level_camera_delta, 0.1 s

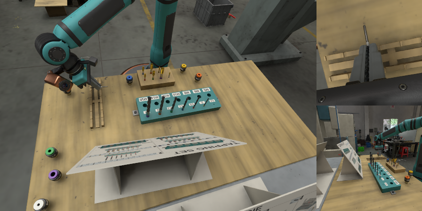R -208 563 464, 42 90 11, 25 0 -97, 3. Camera 627, 9 83 56, 99 -11 0

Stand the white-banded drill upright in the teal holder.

R565480513494498519497
